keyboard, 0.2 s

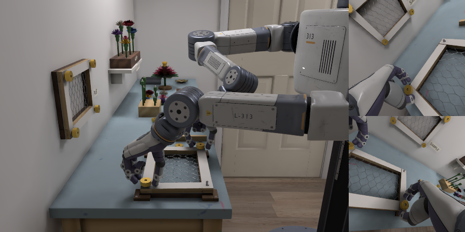R 76 357 797, 0 100 0, -92 0 39, 34, tips 16 22 124, 24 71 125, 6 71 125, -10 41 66, -21 39 59. L -70 357 597, 0 100 0, 92 0 -39, 34, tips 15 -22 124, 24 -71 125, 7 -71 125, -10 -40 66, -21 -40 59. Base. Camera 399, 0 32 95, 100 0 0

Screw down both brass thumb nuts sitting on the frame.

R> d1 s1 x8 thumb -1 4 0 index 0 -5 0 middle 0 -4 0 L> a1 r1 s3 x9 thumb 0 -5 0 index 0 4 0 middle 0 5 0
